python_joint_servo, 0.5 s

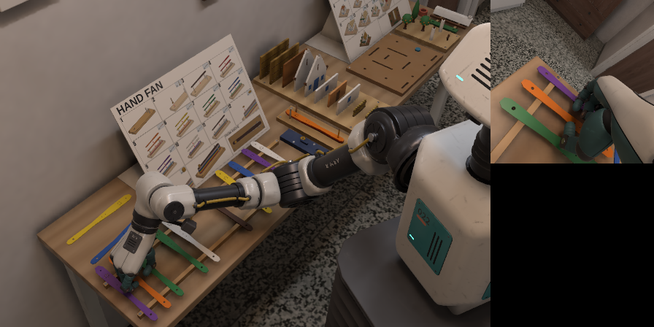R joints 17 32 95 51 -75 -30, 505 -350 801, 0 0 -100, 84 55 0, 9, tips 18 30 106, 17 64 108, 6 43 74, -10 40 66, -21 39 59. Torso joints 324. Base. Camera 556 360 1866, -28 -64 -72, -92 40 0
arm.servo_j([0.289, 0.557, 1.660, 0.886, -1.316, -0.525])
arm.gripper.move(0.009)
arm.move_thumb(0.018, 0.030, 0.106)
arm.move_index(0.017, 0.064, 0.108)
arm.move_middle(0.006, 0.043, 0.074)
arm.move_ring(-0.010, 0.040, 0.066)
arm.move_little(-0.021, 0.039, 0.059)
torso.move(0.324)
base.move(0.000, 0.000, 0.000)

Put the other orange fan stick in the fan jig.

arm.servo_j([0.260, 0.532, 1.693, 0.787, -1.280, -0.390])
arm.gripper.move(0.010)
arm.move_thumb(0.018, 0.029, 0.106)
arm.move_little(-0.022, 0.039, 0.059)
